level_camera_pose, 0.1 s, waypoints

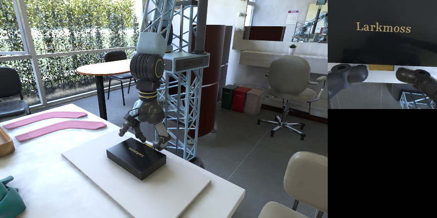R -49 393 622, 0 100 1, -75 -1 66, 41, tips 0 -33 158, 30 121 159, 0 31 160, -30 122 159. Base. Camera 438, 0 38 92, 100 -1 0
R488598405500600501425499566041t500500500i500500500m500500500r500500500 B500500500

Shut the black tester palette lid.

R487589405499600502425498566041t500499500i500503498r500502498 B501500500
